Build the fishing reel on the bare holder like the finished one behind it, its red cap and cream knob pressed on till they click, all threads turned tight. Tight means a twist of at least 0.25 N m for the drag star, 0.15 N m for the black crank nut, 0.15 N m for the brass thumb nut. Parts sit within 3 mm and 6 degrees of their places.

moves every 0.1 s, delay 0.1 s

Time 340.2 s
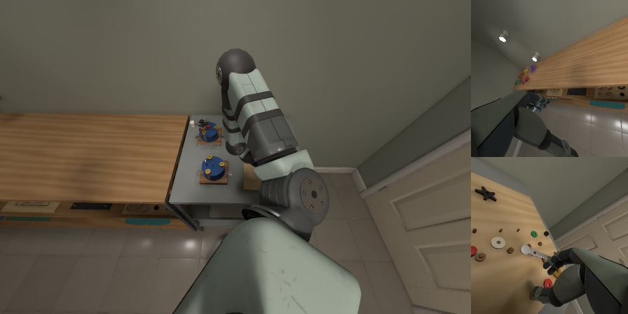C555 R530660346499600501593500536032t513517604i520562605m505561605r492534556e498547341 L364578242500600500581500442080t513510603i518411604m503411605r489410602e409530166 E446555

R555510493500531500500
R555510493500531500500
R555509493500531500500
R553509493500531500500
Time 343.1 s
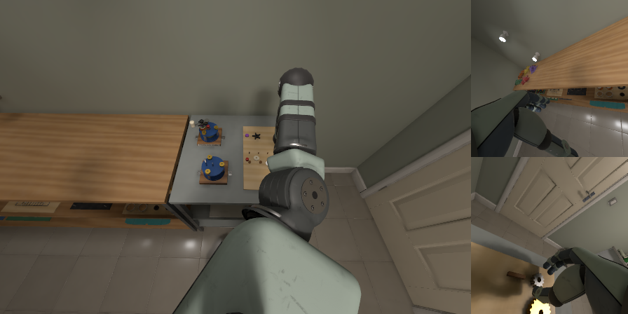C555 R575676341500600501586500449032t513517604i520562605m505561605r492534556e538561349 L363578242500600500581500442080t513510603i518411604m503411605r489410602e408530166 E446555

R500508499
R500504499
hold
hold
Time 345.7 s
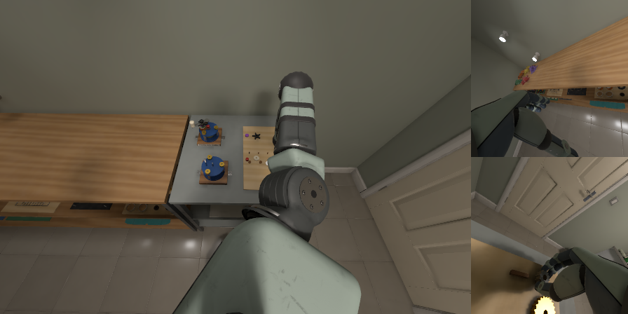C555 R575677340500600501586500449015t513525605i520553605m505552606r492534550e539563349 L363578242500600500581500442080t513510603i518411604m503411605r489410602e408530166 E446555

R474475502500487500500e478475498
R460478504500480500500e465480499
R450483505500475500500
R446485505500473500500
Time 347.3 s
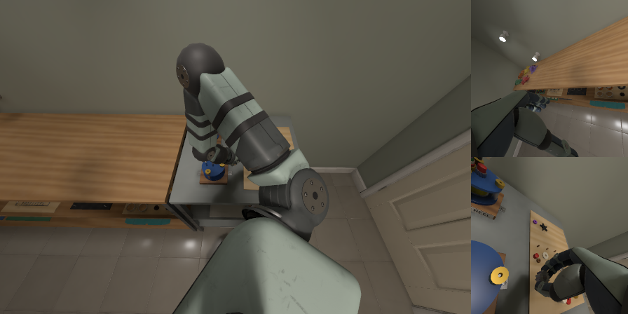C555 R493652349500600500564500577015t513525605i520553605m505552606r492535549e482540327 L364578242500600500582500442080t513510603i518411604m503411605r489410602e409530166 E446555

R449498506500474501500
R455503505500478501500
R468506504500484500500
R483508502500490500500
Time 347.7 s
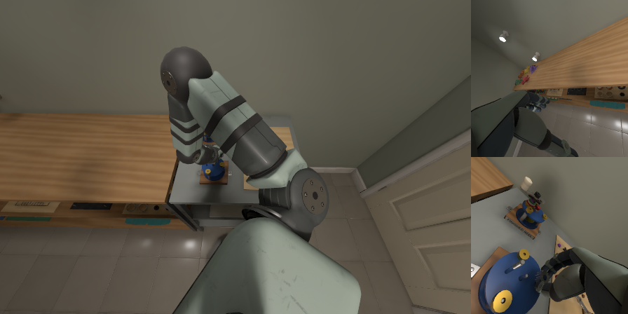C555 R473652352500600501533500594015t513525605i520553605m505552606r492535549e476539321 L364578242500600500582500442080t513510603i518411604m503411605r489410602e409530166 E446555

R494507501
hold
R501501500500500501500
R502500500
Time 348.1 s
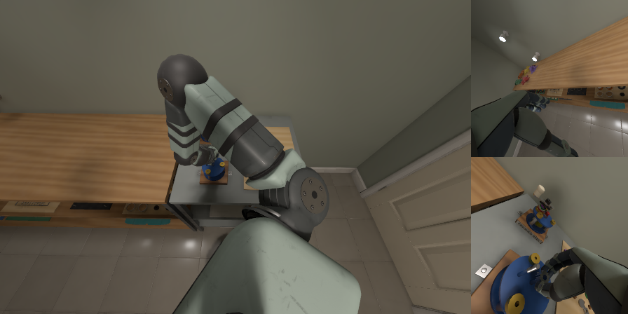C555 R470654352500600501528500596015t513525605i520553605m505552606r492535549e474542320 L364578242500600500581500442080t513510603i518411604m503411605r489410602e409530166 E446555

hold
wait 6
R502499500
hold
hold
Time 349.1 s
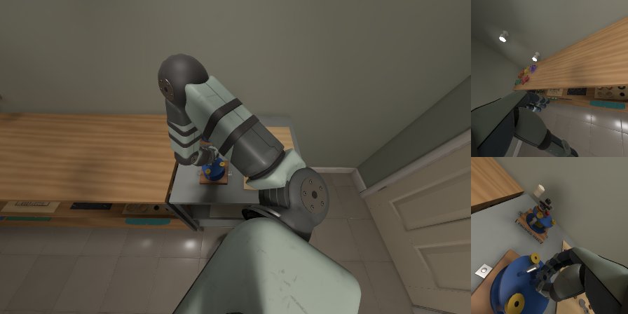C555 R470654352499600500527500596015t513525605i520553605m505552606r492535549e475542321 L364578242500600500581500442080t513510603i518411604m503411605r489410602e409530166 E446555

Rt499506498m499495498
hold
R501500500
R502501500
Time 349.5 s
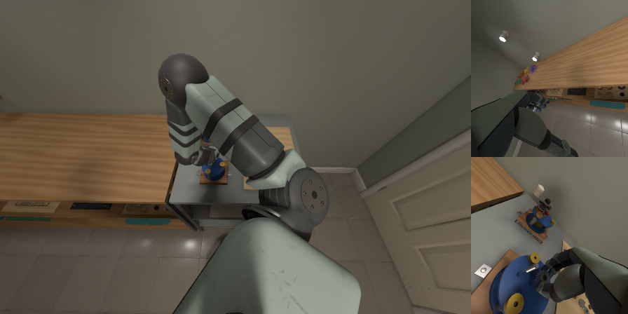C555 R470654352499600500527500596015t512525604i520553605m505552606r492535549e475541321 L364578242500600500581500442080t513510603i518411604m503411605r489410602e409530166 E446555

R502503500
R502505500
R501505500
R501505499
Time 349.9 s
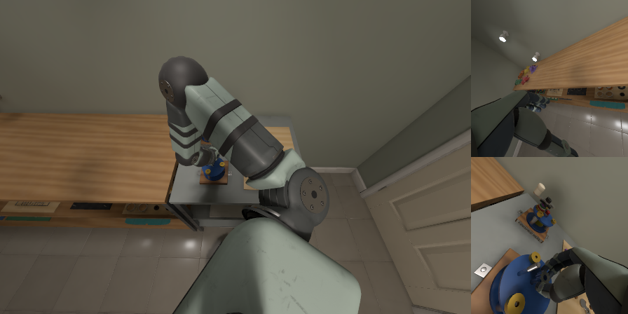C555 R470656352499600500527500596015t512525604i520553605m505552606r492535549e474543321 L364578242500600500581500442080t513510603i518411604m503411605r489410602e409530166 E446555

R501505499
R501504499
R501503500
hold
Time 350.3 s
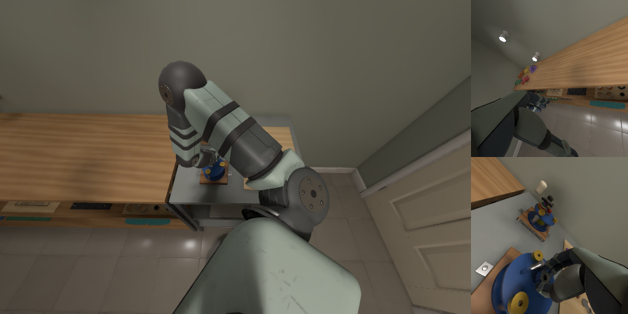C555 R470658352499600500527500596015t512525604i520553605m505552606r492535549e473545322 L364578242500600500581500442080t513510603i518411604m503411605r489410602e409530166 E446555

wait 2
R501501500
R501503500
R501506500
R501508500
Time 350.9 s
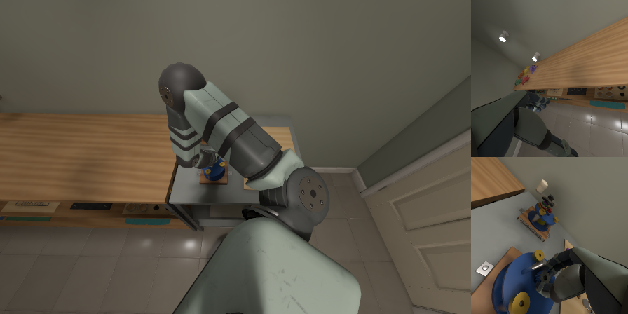C555 R470659352499600500528500596015t512525604i520553605m505552606r492535549e473546322 L364578242500600500581500442080t513510603i518411604m503411605r489410602e409530166 E446555

R502508499
R501506500
R501503500
hold
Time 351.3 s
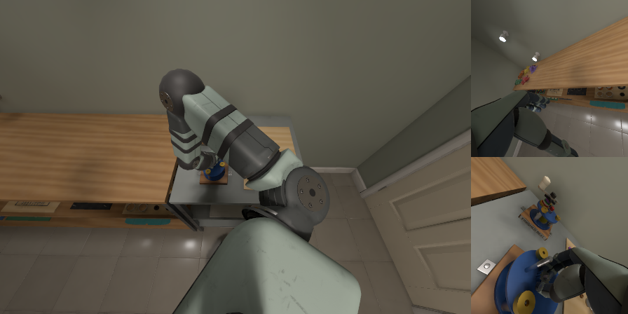C555 R470662352499600501527500596015t512525604i520553605m505551605r492535549e472549322 L364578242500600500581500442080t513510603i518411604m503411605r489410602e409530166 E446555

hold
Rt500505499i500499500m500497499
Rt500502500m500499500
Rt500499500i500501500m500501500
hold
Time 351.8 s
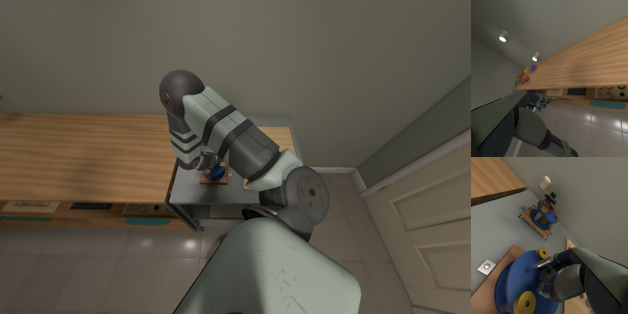C555 R470662353499600501527500596015t512524604i520553605m504552605r492535549e472549322 L364578242500600500581500442080t513510603i518411604m503411605r489410602e409530166 E446555

Rt500499500i500501500m500501500
Rt500498500i500502500m500501500
Rt500496500i500503500m500503500
Ri500502500m500504500
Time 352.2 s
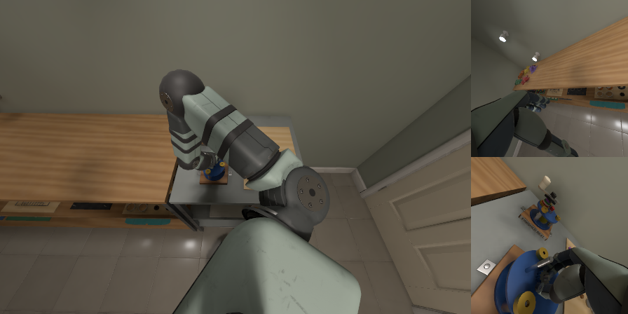C555 R470662353499600501527500596018t512523604i520555605m504553605r492535549e472549322 L364578242500600500581500442080t513510603i518411604m503411605r489410602e409530166 E446555

Rt500496500
hold
Rt500497500m500502500
hold
Ri500499500
Rm500499501
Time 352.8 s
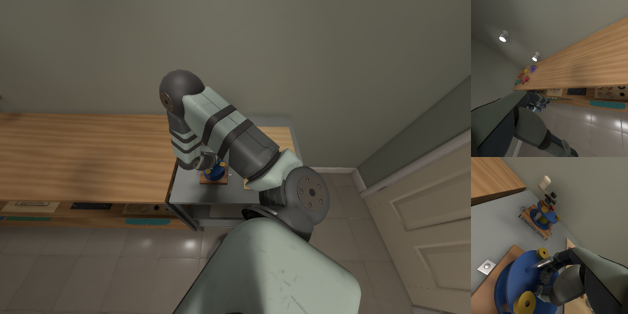C555 R470662352499600501527500596024t512519604i520556605m505557605r492535549e472549322 L364578242500600500581500442080t513510603i518411604m503411605r489410602e409530166 E446555

Ri500501500m501501500r500499506
R501500499m501501500r500499505
R501496499r500500505
R502490500i500502500m500502500r500500502
R503479501i500502500m500502500
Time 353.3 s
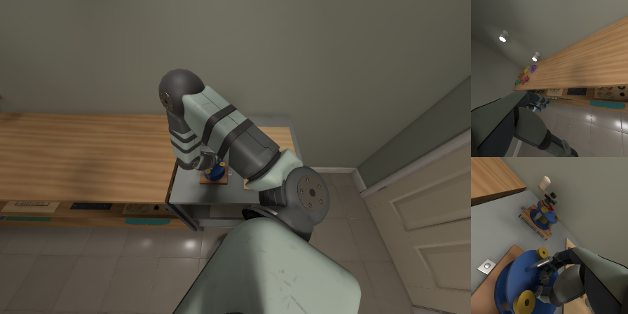C555 R470661352499600500527500596026t512519604i520557605m505558605r492534555e472548322 L364578242500600500581500442080t513510603i518411604m503411605r489410602e409530166 E446555

R507471503
R518477508
R531490513
R541506518
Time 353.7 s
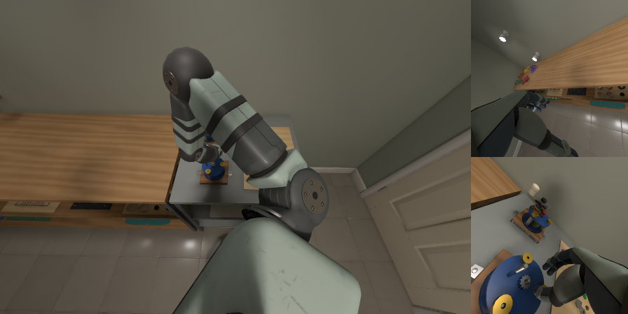C555 R475652355499600501527500596028t512519604i520559605m505559605r492534556e477539322 L364578242500600500581500442080t513510603i518411604m503411605r489410602e409530167 E446555

R545516521
R548521521
R548521521
R548521520
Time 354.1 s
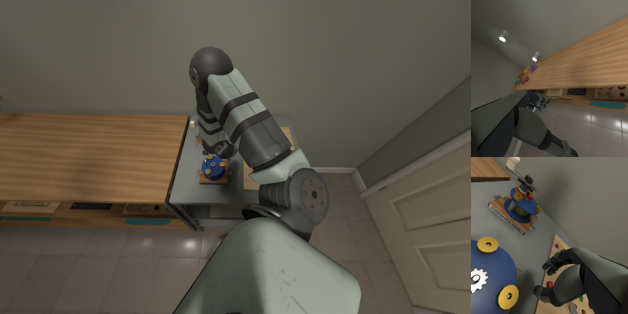C555 R493659363499600500528500596028t512519604i520559605m505559605r492534556e486543332 L364578242500600500581500442080t513510603i518411604m503411605r489410602e409530166 E446555

R546521519
R539521517
R531521513
R519518507
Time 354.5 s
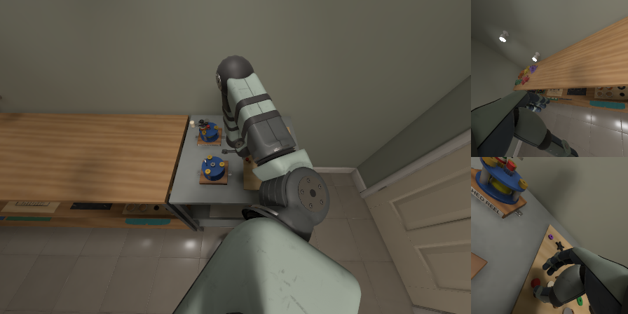C555 R510668371499600501527500596028t512519604i520559605m505559605r492534556e498551343 L364578242500600500581500442080t513510603i518411604m503411605r489410602e408530166 E446555

R508513503
R501506500
hold
hold
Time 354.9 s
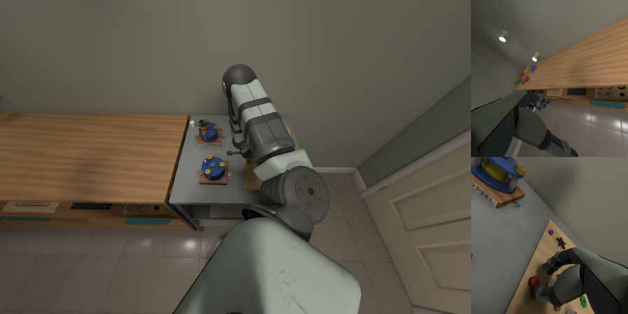C555 R514673372499600501527500596028t512519604i520559605m505559605r492534556e501557345 L364578242500600500581500442080t513510603i518411604m503411605r489410602e408530166 E446555

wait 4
R500500499
hold
hold
hold
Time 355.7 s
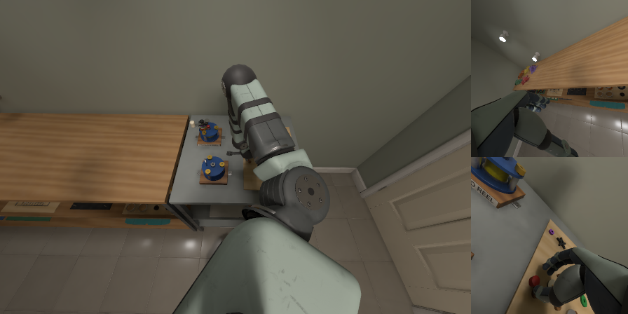C555 R514673372499600501527500596028t512519604i520559605m505559605r492534556e501557345 L364578242500600500581500442080t513510603i518411604m503411605r489410602e408530166 E446555

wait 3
R500502499
R500505499
R500509500
R500512500
R500512499
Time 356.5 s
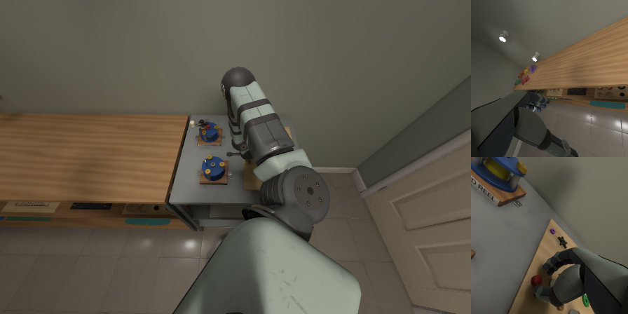C555 R514675372499600501527500596028t512519604i520559605m505559605r492534556e500559346 L364578242500600500581500442080t513510603i518411604m503411605r489410602e408530166 E446555

R500508499
R501504499
R501501499
hold
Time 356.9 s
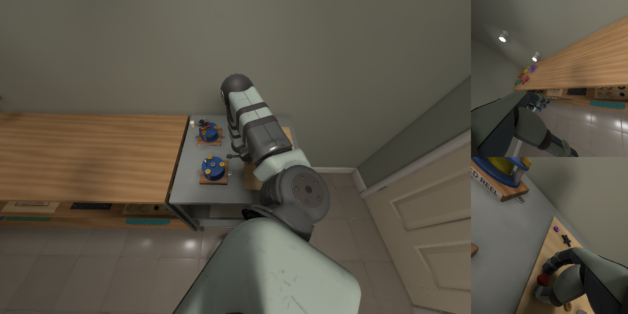C555 R513679372499600501527500596028t512519604i520559605m505559605r492534556e499563346 L364578242500600500581500442080t513510603i518411604m503411605r489410602e408530166 E446555

hold
Rt501503500i500497500m500497500
Rt501504500i500496500m500495500
Ri500496500
Rt500503500i500496500m500495500
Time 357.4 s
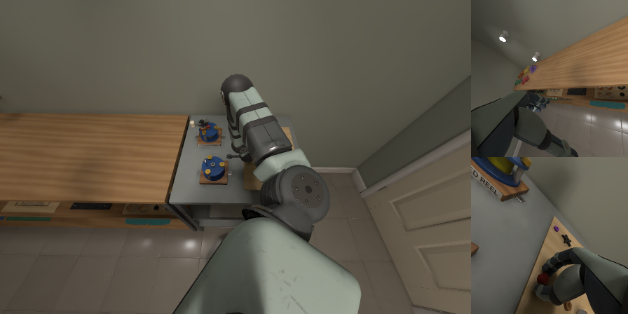C555 R513679372499600501527500596022t513522604i520556605m505556605r492534556e499563346 L364578242500600500581500442080t513510603i518411604m503411605r489410602e408530166 E446555

Rt500503500i500496500m500495500
Ri500496500m500495500
Rt500503500i500496500m500495500
Rt500498500i500496500m500499500
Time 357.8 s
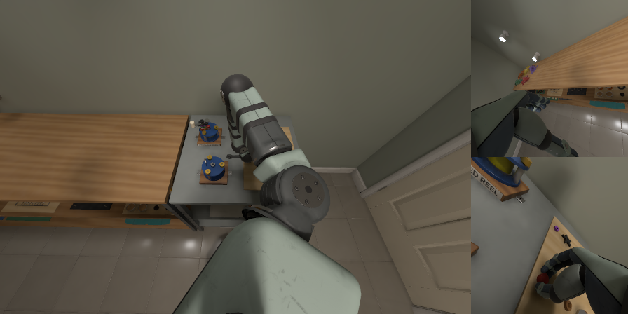C555 R513679372499600501527500596014t513524604i520551605m505551605r492534556e499563346 L364578242500600500581500442080t513510603i518411604m503411605r489410602e408530166 E446555

Ri500496500m500501499
Rt500499500i500495500
Ri500495500m500501500
Ri500497500
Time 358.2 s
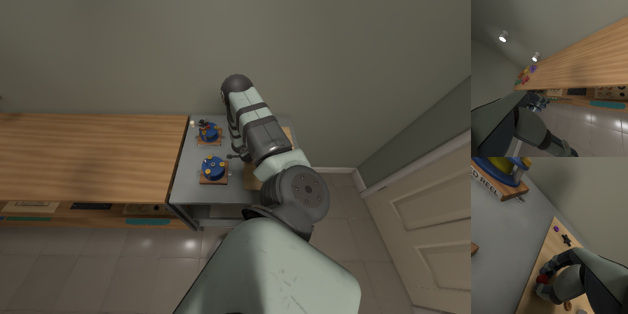C555 R513679372499600501527500596015t513522604i520547606m505551605r492534556e499563346 L364578242500600500581500442080t513510603i518411604m503411605r489410602e408530166 E446555

Rt500506499i499499499m500498500r500500499
Rr500500498
Rt501507499i499498499m500498499r500500497
Rt501504499
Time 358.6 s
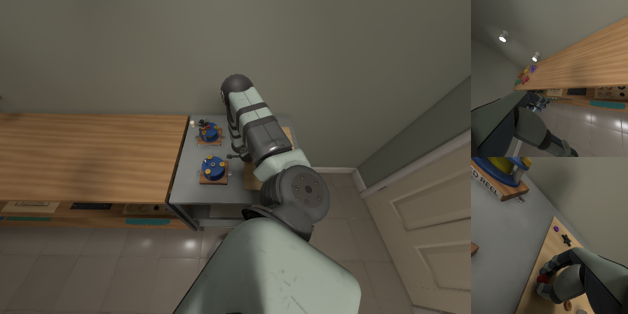C555 R513679372499600501527500596012t512524604i520547605m505550605r492534554e499563346 L364578242500600500581500442080t513510603i518411604m503411605r489410602e408530166 E446555

Ri499496499r500500498
Rt501504499m500498499r500501498
Rt501506499
R500497499t501505499m500498500
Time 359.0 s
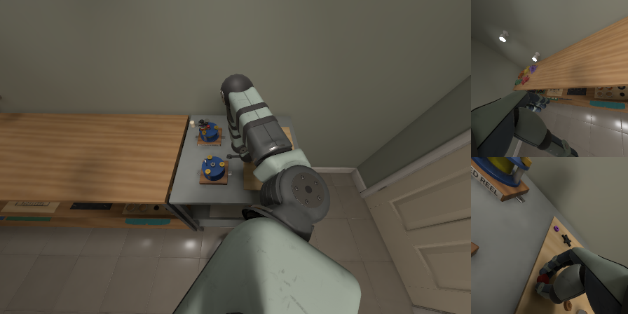C555 R513679372499600501527500596012t512524604i520547606m506550604r492534551e499563346 L364578242500600500581500442080t513510603i518411604m503411605r489410602e408530166 E446555

R500493499t501506499r500500499
R500484499
R499474499500499500500r500501499
R492468495500496500500
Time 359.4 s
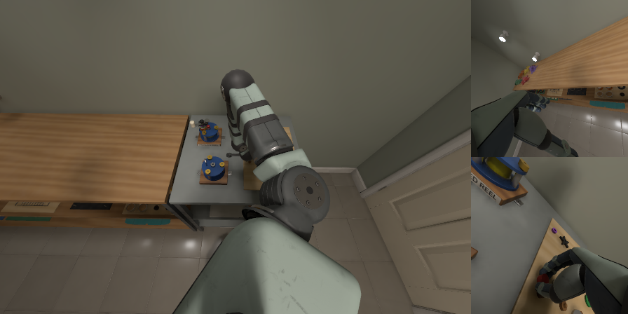C555 R513675372499600501527500596011t512524604i520547606m506550605r492535550e500560346 L364578242500600500581500442080t513510603i518411604m503411605r489410602e408530166 E446555

R481468490500492500500
R469472485500487500500
R460478481500483500500
R455482479500480500500
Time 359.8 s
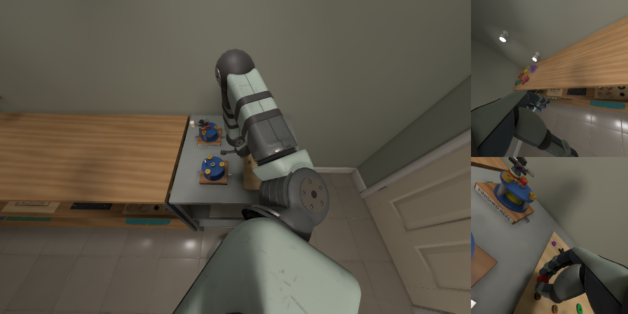C555 R504662367499600501514500599011t512524604i520547606m506550605r492536550e498547341 L364578242500600500582500442080t513510603i518411604m503411605r489410602e408530166 E446555

R454484479500480500500
R454484479500480500500
R455485479500480500500
R459487480500482500500
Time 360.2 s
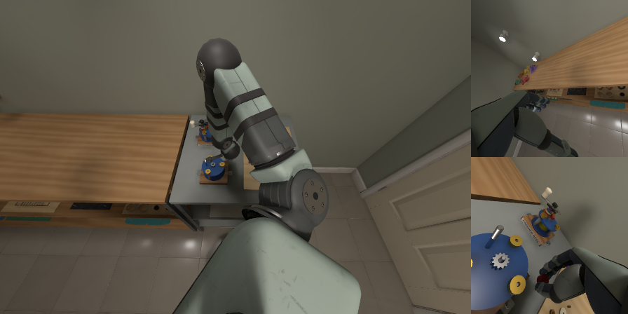C555 R484656359500600501484499599011t512524604i520547606m506550605r492536550e490540333 L364578242500600500581500442080t513510603i518411604m503411605r489410602e409530166 E446555

R464492483500484501500
R474498487500488501500
R485503493500493500500
R495505497
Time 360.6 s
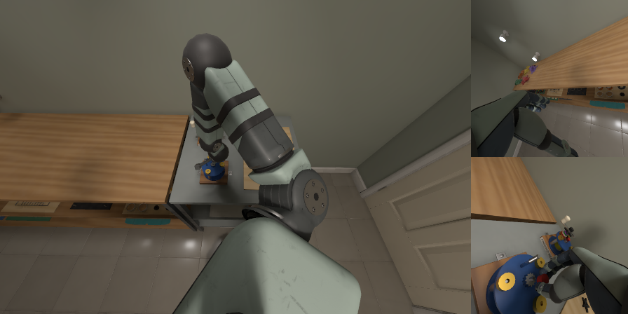C555 R471653353499600501465499594011t512524604i520547606m506550605r492536550e485537328 L364578242500600500581500442080t513510603i518411604m503411605r489410602e409530167 E446555

hold
hold
R501499500500500501500
hold
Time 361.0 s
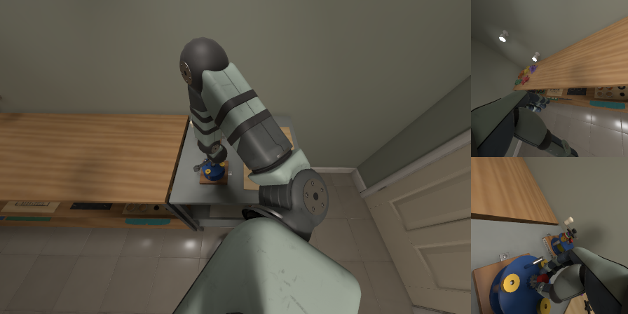C555 R470654352500600501464499593011t512524604i520547606m506550605r492536550e484538327 L364578242500600500581500442080t513510603i518411604m503411605r489410602e409530166 E446555

hold
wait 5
R502500500
hold
hold
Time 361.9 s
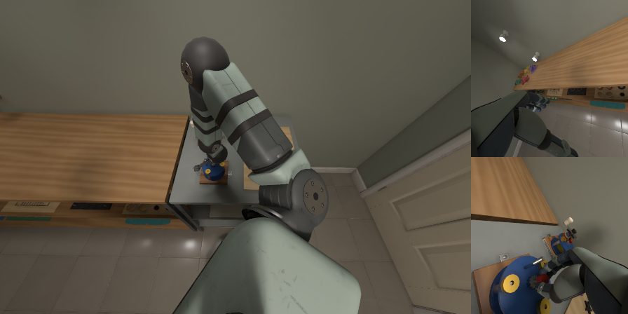C555 R470654352499600501464499593011t512524604i520547606m506550605r492536550e484538328 L364578242500600500581500442080t513510603i518411604m503411605r489410602e409530166 E446555

hold
R501501500
R500502501499500500500
R500503501
R501503500
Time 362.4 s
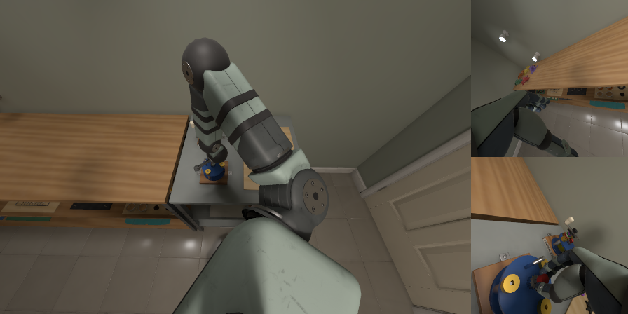C555 R470655353499600500464500593011t512524604i520547606m506550605r492536550e485538328 L364578242500600500581500442080t513510603i518411604m503411605r489410602e409530166 E446555

hold
hold
hold
R501500500t501505499m499497499r500500499
hold
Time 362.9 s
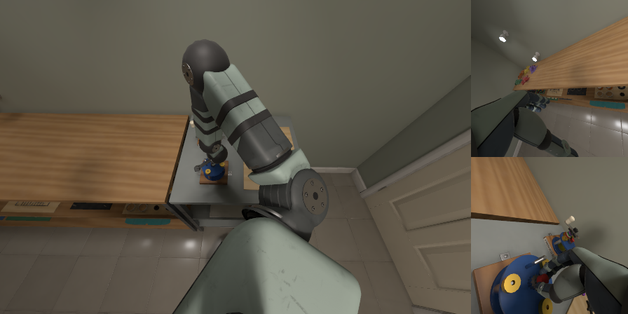C555 R470656353499600500464500593011t512524604i520547606m506550605r492536550e484539329 L364578242500600500581500442080t513510603i518411604m503411605r489410602e409530166 E446555

hold
hold
hold
R500499500
R500500500
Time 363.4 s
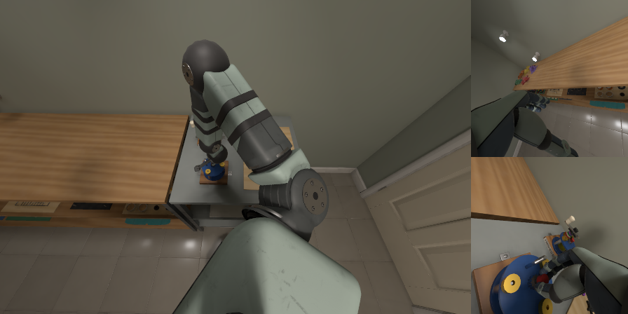C555 R470656353499600500464500593011t513524604i520547606m505549605r492536549e484539329 L364578242500600500581500442080t513510603i518411604m503411605r489410602e409530166 E446555

R500502499
R501504499
R501505500
R501505500
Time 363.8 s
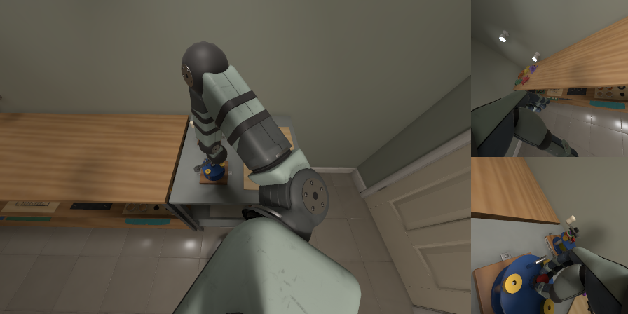C555 R469657353499600500464500593011t513524604i520547606m505549605r492536549e484540329 L364578242500600500581500442080t513510603i518411604m503411605r489410602e409530166 E446555

R501504499
R501502499
hold
hold
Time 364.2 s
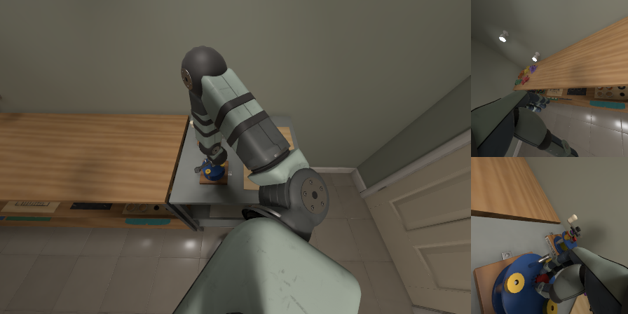C555 R469659353499600500464500593011t513524604i520547606m505549605r492536549e483542329 L364578242500600500581500442080t513510603i518411604m503411605r489410602e409530166 E446555

R501500500t500503499i500498499m500499499
Rt500499500i500499500m500499500
Ri500501500m500501500
hold
Rt500499500i500502500m500502500
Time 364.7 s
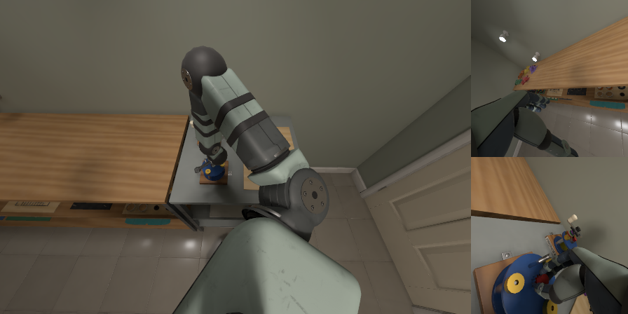C555 R469659353499600500464500593013t512523604i520547606m505549605r492536549e483542329 L364578242500600500581500442080t513510603i518411604m503411605r489410602e409530166 E446555

Ri500502500m500502500
Rt500496500i500504500m500504500
Rt500497500i500506500m500505500r500499502
Rt500499500i500507500r500499504
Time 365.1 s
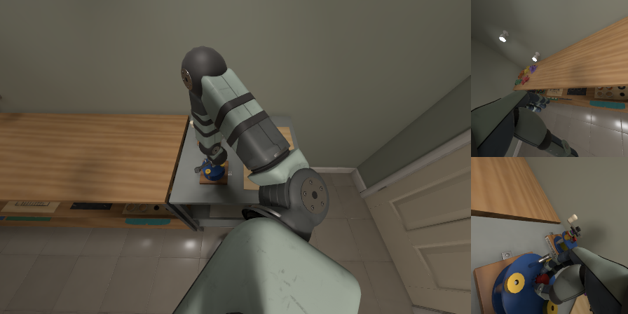C555 R469659353499600500464500593017t512521604i520550606m505552605r492536549e483542329 L364578242500600500581500442080t513510603i518411604m503411605r489410602e409530166 E446555

Rt500501500r500499504
Rt500502500r500499504
hold
Rm501501500r500500502
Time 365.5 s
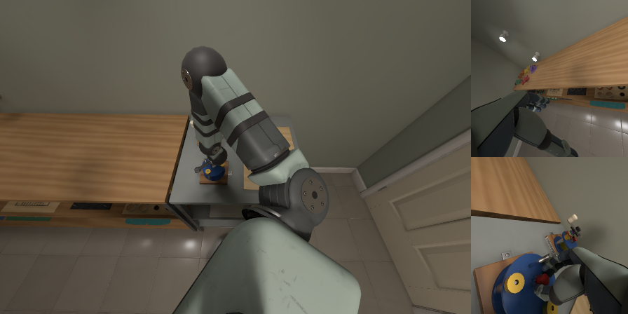C555 R469659353499600500464500593023t512521604i520556606m505556605r492534553e483542329 L364578242500600500581500442080t513510603i518411604m503411605r489410602e409530166 E446555

hold
hold
R501496500
R501492500
R500490503
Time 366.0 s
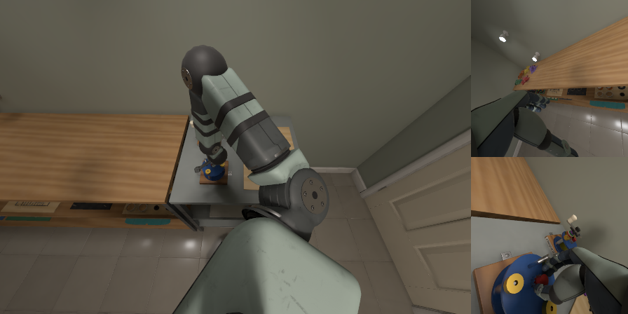C555 R469658353499600500464500593023t512522604i520557606m506557605r492534555e483541329 L364578242500600500581500442080t513510603i518411604m503411605r489410602e409530166 E446555

R500490505500499500500
R499492508501499500500
R499497508
hold
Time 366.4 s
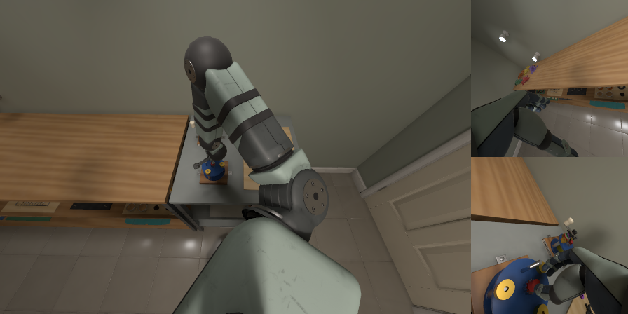C555 R469654355499600501463499593023t512522604i520557606m506557605r492534555e486538329 L364578242500600500581500442080t513510603i518411604m503411605r489410602e409530166 E446555

R500500502
hold
hold
hold
hold
